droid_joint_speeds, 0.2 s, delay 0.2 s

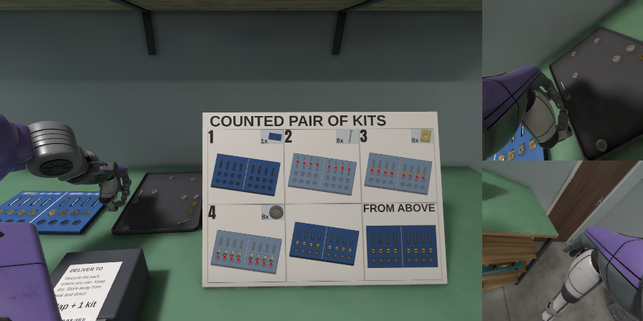R joints -52 63 134 130 106 -79 19, 333 -398 239, 17 0 -98, 98 0 17, 96, tips 15 -12 123, 21 106 124, 4 106 125, -13 107 122. L joints 94 129 -77 123 64 -43 62, 303 579 32, 2 2 -100, -69 -73 -3, 3, tips 18 -34 106, 19 -58 108, 7 -44 65, -10 -42 58. Torso joints 258. Base. Head 45 27. Camera 195 65 370, 63 63 -45, 71 -71 0

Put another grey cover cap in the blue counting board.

[0.00, 0.00, 0.02, -0.01, 0.01, -0.01, 0.00, 0.00, 0.000, 0.000, 0.000, 0.000, 0.000, 0.000, 0.000, 0.000, 0.000, 0.000, 0.000, 0.000, 0.49, 0.26, -0.35, -0.55, 1.68, 0.09, -2.58, 1.00, 0.000, 0.000, 0.000, 0.000, 0.000, 0.000, 0.000, 0.000, 0.000, 0.000, 0.000, 0.000, -0.004, 0.000, 0.000, 0.00, 0.00, 0.00]
